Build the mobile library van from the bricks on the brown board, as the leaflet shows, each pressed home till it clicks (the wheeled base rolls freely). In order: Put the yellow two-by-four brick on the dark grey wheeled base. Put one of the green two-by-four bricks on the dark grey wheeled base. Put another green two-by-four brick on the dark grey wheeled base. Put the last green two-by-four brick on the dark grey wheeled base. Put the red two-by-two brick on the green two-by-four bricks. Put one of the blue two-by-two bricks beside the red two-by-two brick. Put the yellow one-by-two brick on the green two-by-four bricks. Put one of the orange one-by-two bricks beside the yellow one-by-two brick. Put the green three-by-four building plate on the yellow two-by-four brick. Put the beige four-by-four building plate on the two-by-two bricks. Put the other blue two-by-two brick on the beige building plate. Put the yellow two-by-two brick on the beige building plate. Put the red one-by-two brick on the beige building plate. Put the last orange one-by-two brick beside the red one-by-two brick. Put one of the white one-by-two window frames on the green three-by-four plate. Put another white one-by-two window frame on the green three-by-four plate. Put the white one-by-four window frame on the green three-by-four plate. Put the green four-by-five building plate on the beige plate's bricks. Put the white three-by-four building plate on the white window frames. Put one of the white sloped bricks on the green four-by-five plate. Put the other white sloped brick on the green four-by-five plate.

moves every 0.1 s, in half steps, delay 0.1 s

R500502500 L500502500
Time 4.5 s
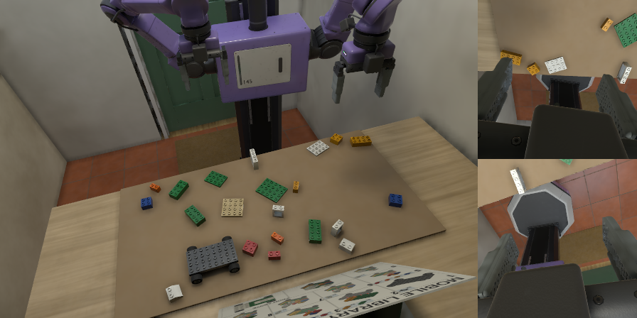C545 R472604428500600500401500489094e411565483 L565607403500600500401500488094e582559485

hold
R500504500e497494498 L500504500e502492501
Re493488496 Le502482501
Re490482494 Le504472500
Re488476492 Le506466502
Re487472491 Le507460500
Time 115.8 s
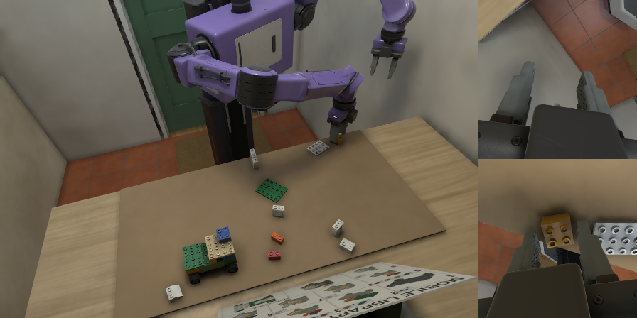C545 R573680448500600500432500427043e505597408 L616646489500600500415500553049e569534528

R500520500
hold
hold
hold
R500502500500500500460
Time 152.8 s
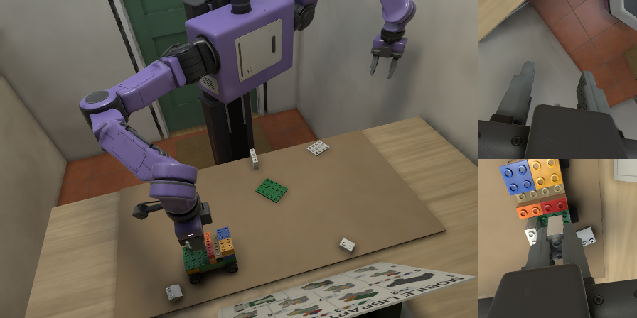C545 R464651335500600500522500403015e411600399 L616646489500600500415500553049e568535528

R484512488
R495506497
hold
hold
hold
R500520500
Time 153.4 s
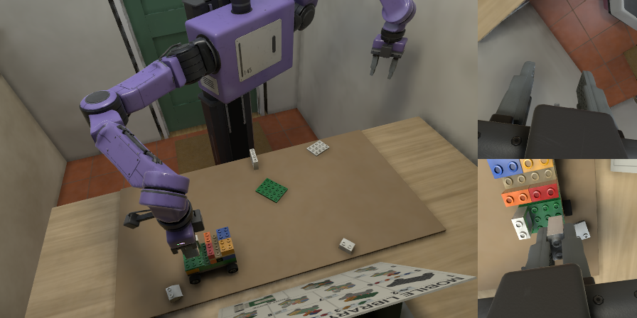C545 R461653333500600500525500403015e411600400 L616646489500600500415500553049e568535528

R500536500
R500544500
R501538498
R500536500
R500534500
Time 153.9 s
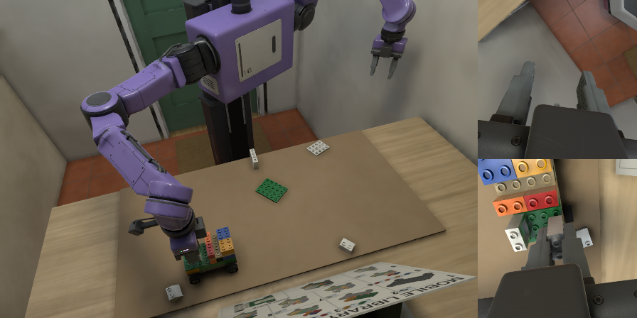C545 R461660332500600500525500403015e411601399 L616646489500600500415500553049e568535528

R502528501
R502520501
R501512503
R500508504
R498510503
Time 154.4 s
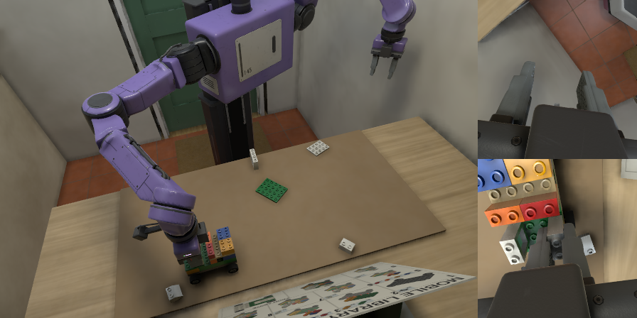C545 R462665333500600500525500403015e411602399 L616646489500600500415500553049e568535528

R496514502
R496518500
R496520500
hold
hold
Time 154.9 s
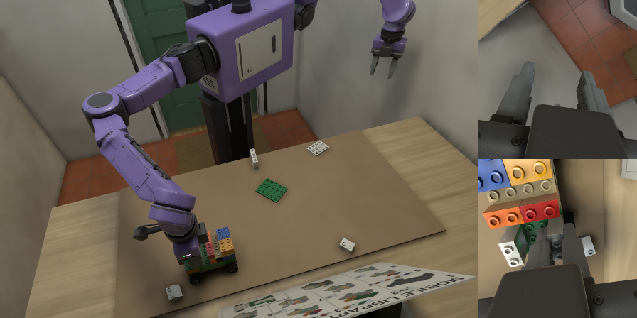C545 R462665333500600499525499403015e411602399 L616646489500600500415500553049e568535528

hold
R498510499
R500504500
hold
R500502500500500500514
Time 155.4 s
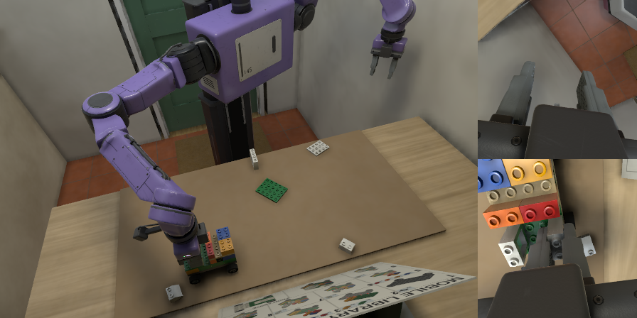C545 R462665333500600500525500403015e411602399 L616646489500600500415500553049e568535528

R500502500500500500507
hold
R500502500
R500500500
R500490500
R502476501
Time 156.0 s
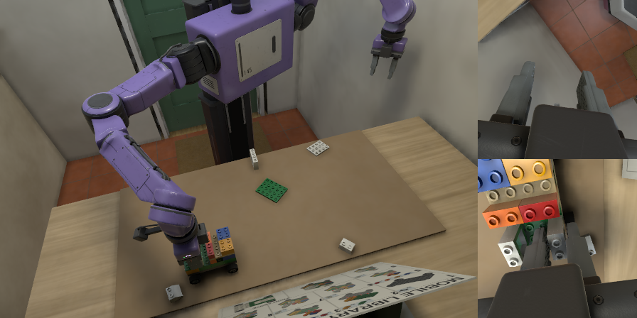C545 R461665333500600500525500403022e411602399 L616646489500600500415500553049e568535528

R506456509500504500500
R515444521500510500500
R529450540500520500500
R547470561500532500510
R565488584500544500500
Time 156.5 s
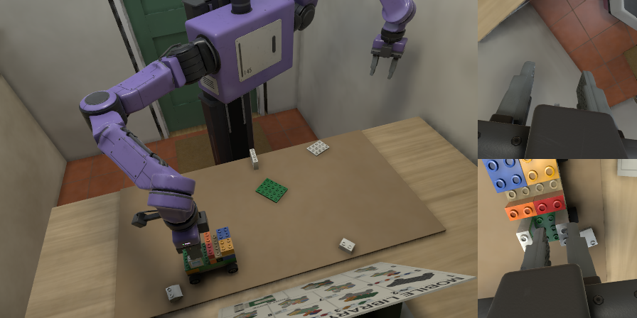C545 R465655337500600500517500401022e409601401 L616646489500600500415500553049e568535528

R578498605500554500500
R586502617503560499500
R590502622503562499500e508500491
R592502623503562499500e517498485
R591504625501562498500
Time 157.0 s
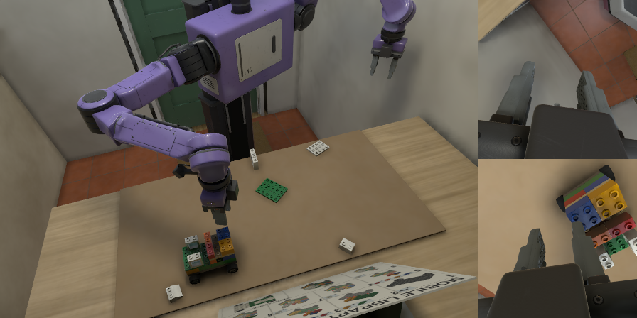C545 R481654358500600499478499402032e409601401 L616646489500600500415500553049e568535528

R593504626501564498500
R594502624501564498500
R594502624503564499500
R591504625503564499500e584472461
R590512622503562499500e593472462
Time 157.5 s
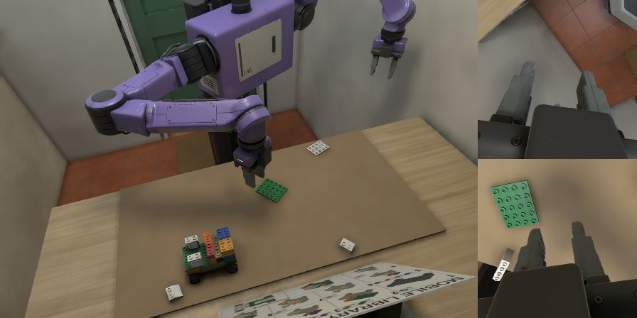C545 R502654386500600499434499425032e419597395 L616646489500600500415500553049e568535528

R587526620501560498500e603474466
R578548607501554498500e604482472
R566564590501546498500e601496479
R548564566502532497500
R531550544502522497500
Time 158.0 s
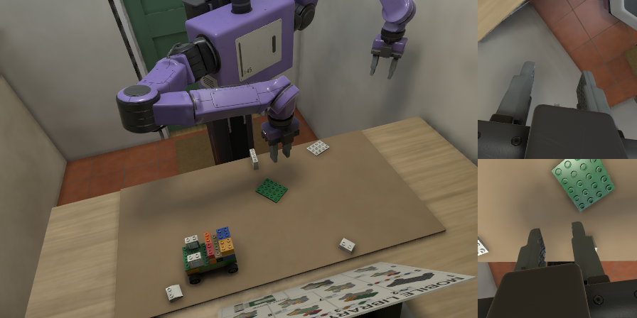C545 R520661411499600499408499460032e442592388 L616646489500600500415500553049e568535528

R516530522
R506514509
hold
hold
hold
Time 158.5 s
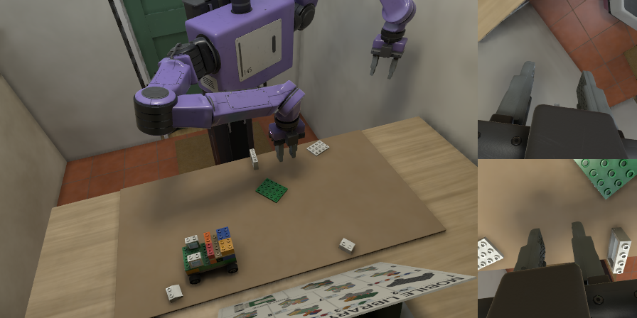C545 R525667416500600500405500469032e448593387 L616646489500600500415500553049e568535528

B496500496
B483500484
B468501469
L492496505 B458502458
B458502459
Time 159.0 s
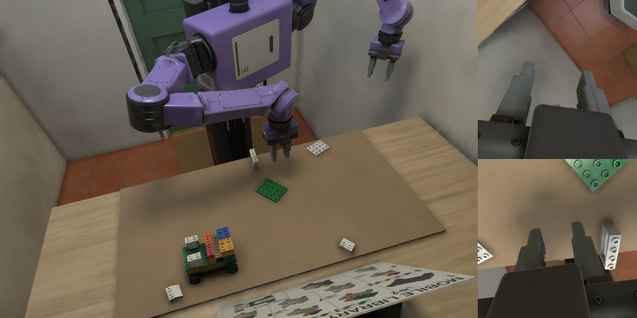C545 R517668419500600500404500474032e438593394 L612647487500600500418499557049e565535530

B467501469
B483500485
L510510495
hold
hold
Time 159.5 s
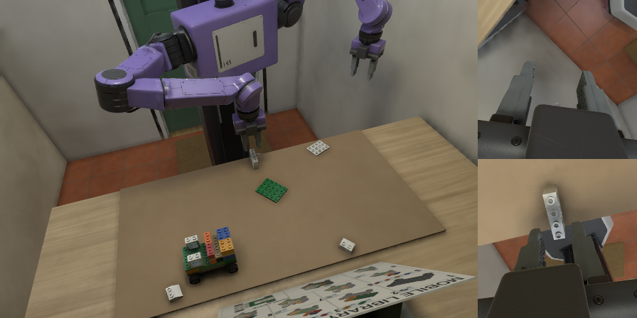C545 R499667429501600500401501483032e419593410 L599646488500600500423501564049e558535533

hold
hold
hold
hold
hold
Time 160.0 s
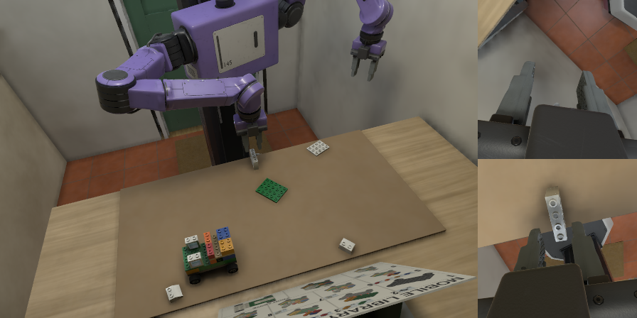C545 R499667429500600500401500483032e419593410 L599646488500600500423500564049e558535533

hold
hold
hold
R501520498
R500538496500498500500
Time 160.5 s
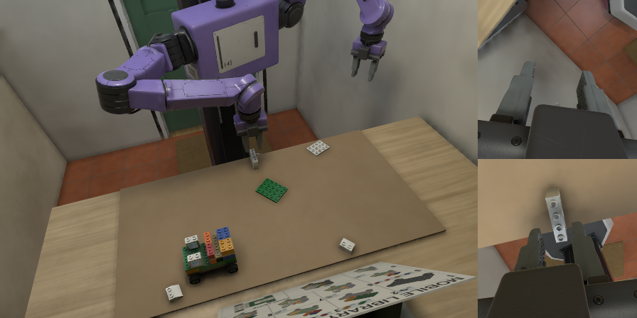C545 R499667429500600500401500483032e419593410 L600646488500600500423500564049e558535533

R499554497
R499556497500498500495
R500548500e509526497
R500536500e504522498
R500520500
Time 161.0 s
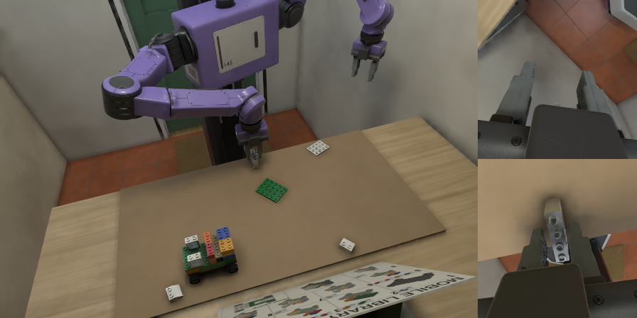C545 R499677428500600500402500482027e421597409 L600646488500600500423500564049e558535533

hold
hold
hold
R500502500500500500473
hold
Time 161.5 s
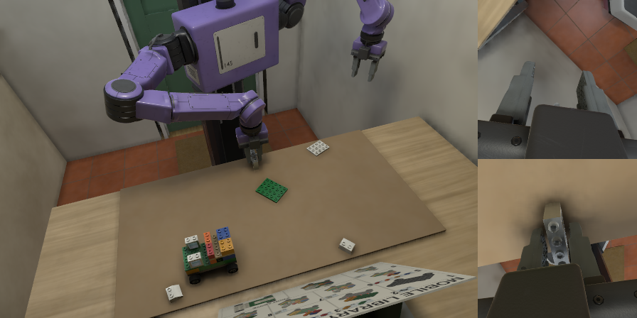C545 R499680428500600500402500482027e421599409 L600646488500600500423500564049e558535534

hold
hold
R500500500
R500490500
R498474499
R495448492
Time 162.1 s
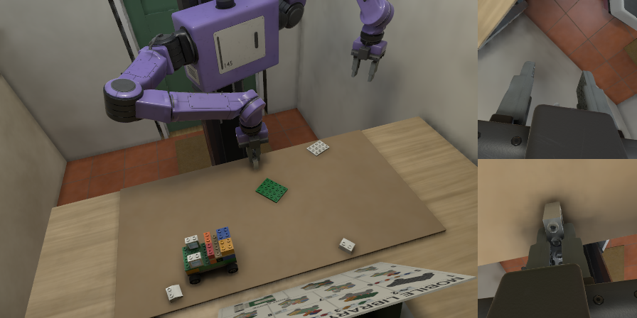C545 R499679428500600500402500482015e421599409 L600646488500600500423500564049e558535534

R490426482e473468509
R479408458e457466515
R468402435e442472520
R455414407501498503500
R444432388
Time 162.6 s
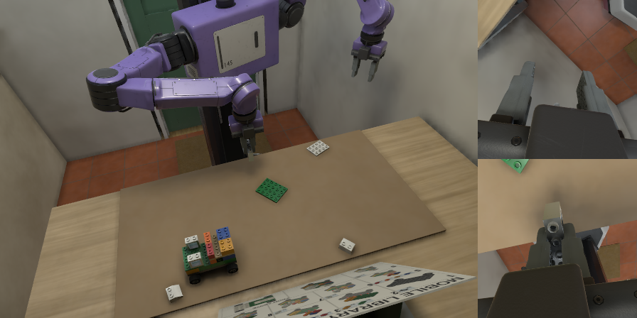C545 R495660420501600500402501482015e413592412 L600646488500600500423500564049e558535533

R436460373499496502500
R433482367e452516519
R433496364e465522513
R433502364499498502500
R433504364499496502500
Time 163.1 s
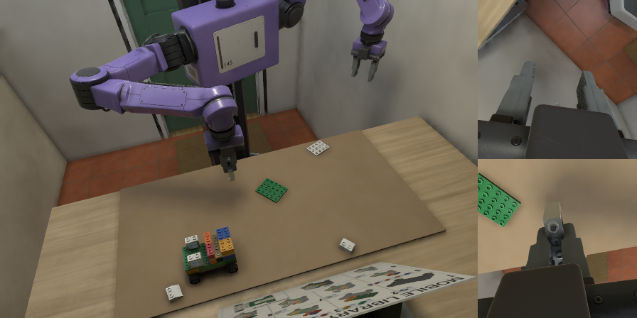C545 R481652391500600500402500480015e401593416 L600646488500600500423500564049e558535533

R433504364
R431504363
R431502363497498501500e519510489
R433504364497496501500e529512485
R436504371e542508479
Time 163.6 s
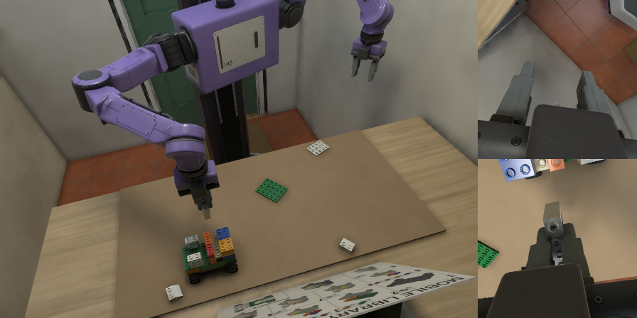C545 R465652361500600501403500477015e402595416 L600646488500600500423500564049e558535533

R443504385e546508480
R452504405497498501500
R466502431
R477502454
R487502475
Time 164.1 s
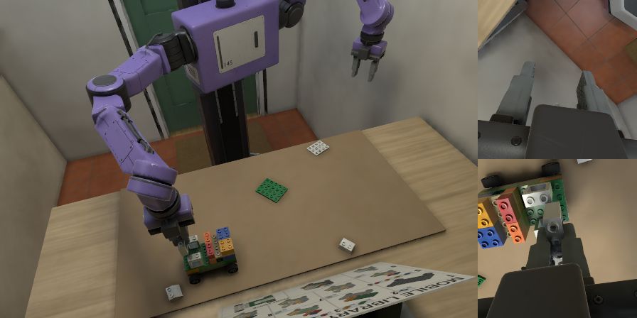C545 R454653339501600501403501476015e412596412 L600646488500600500423500564049e558534533

hold
hold
hold
R502520501
R503536499
R503544499
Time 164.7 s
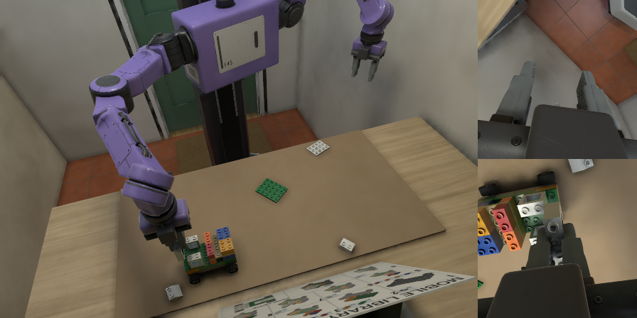C545 R453653337500600500403500476015e414597411 L600646488500600500423500564049e558534533

R501542498
R500538500
R500534500
R502528501
R503520502
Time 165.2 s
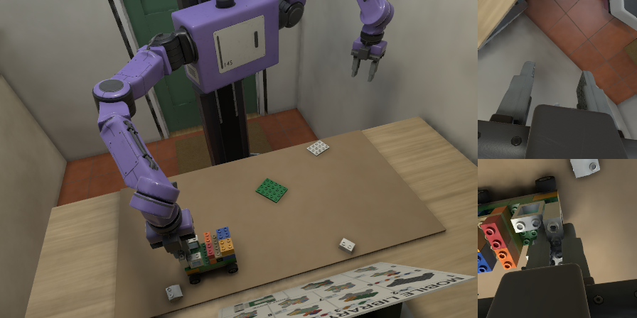C545 R454662337500600500403500475015e414600410 L600646488500600500423500564049e558534533

R501512503
R500508504
R498512503
R499516502502500501500
R496522500
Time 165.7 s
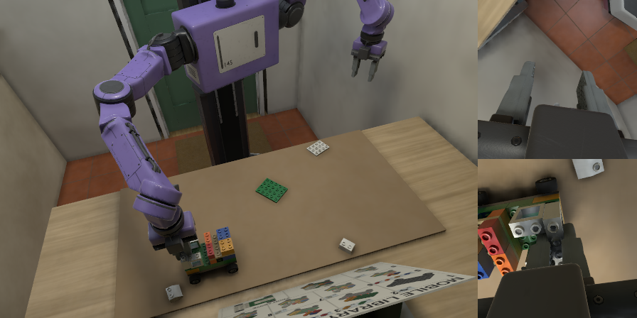C545 R454665337500600499403500475015e414600411 L600646488500600500423500564049e558534533

R497528498503498502500
R497528498
hold
R494524498502500501500
hold
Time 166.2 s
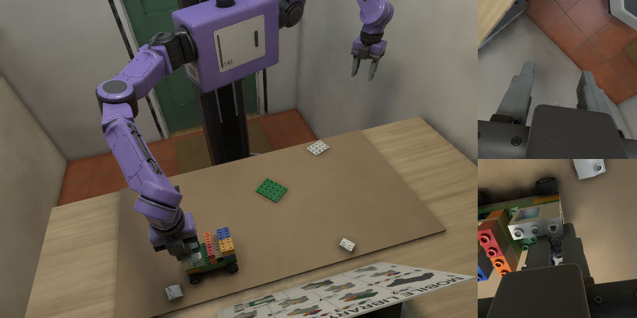C545 R454665337500600500403500475015e416601410 L600646488500600500423500564049e558534533

hold
hold
hold
hold
hold
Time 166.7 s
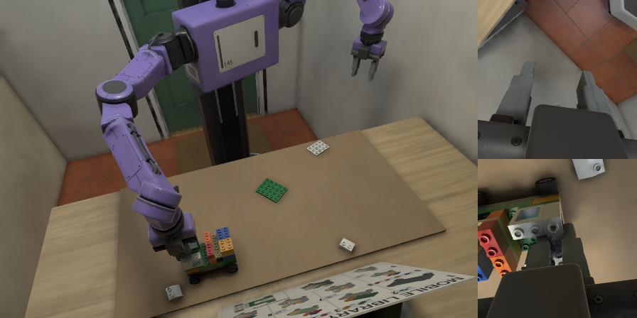C545 R454665337500600500403500475015e415601410 L600646488500600500423500564049e558534533

hold
R498514499
R500506500500500500500
R500504500
R498504499500500500515
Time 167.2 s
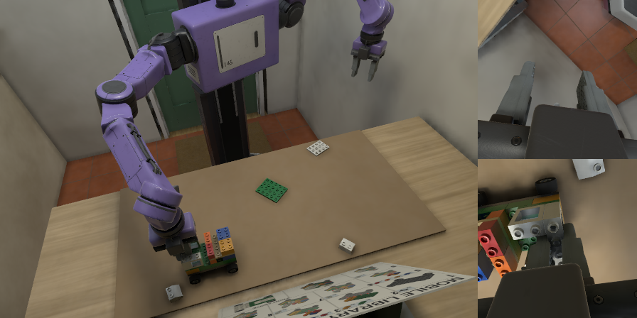C545 R454665337500600500403500475015e415601410 L600646488500600500423500564049e558535533

R500504500500500500508
R500500500
R500488500e497502501
R500476500
R501462503
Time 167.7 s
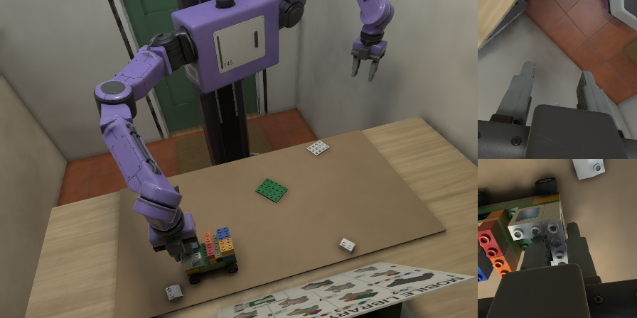C545 R454665337500600500403500475023e415601410 L600646488500600500423500564049e558535533

R506452506500498500500
R517462518500494500500
R531480534500490500540
R550494559500484500540
R568500579500478500540e477498506
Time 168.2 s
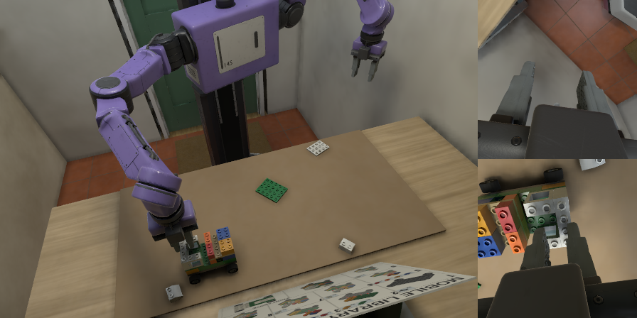C545 R457657340500600500404500472031e413597411 L600646488500600500423500564049e558535533

R585502597502472501519e485500505
R593502607502468501500
R598502613502466501500
R600504614503466499500
R602512615503466499500e527498491
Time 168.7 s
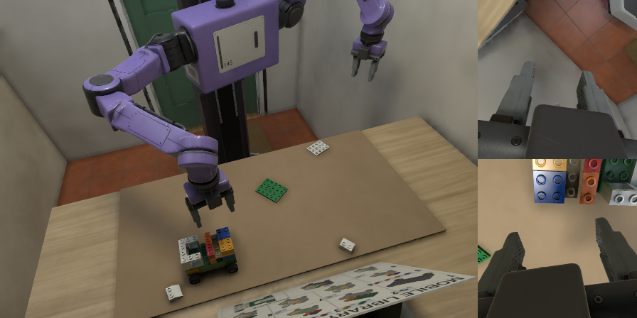C545 R475656360499600499412499452080e409596412 L600646488500600500423500564049e558535533

R602526615501466498500e539504487
R600552614500466500500e547514485
R596574609501468498500e560520484
R584592599503470499500e562530485
R571594581501476498500e558540487
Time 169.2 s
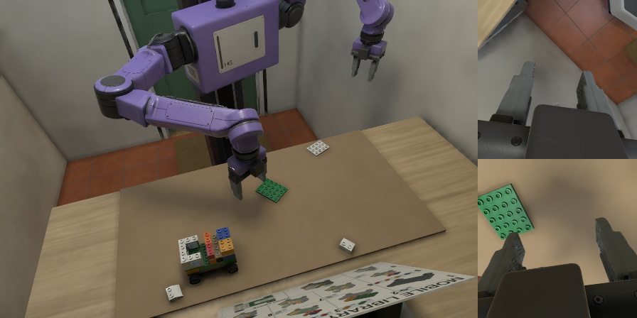C545 R498664386499600499428499431080e419597410 L600646488500600500423500564049e558535533

R552578560501482498500
R535554539501488498500
R518530521
hold
hold
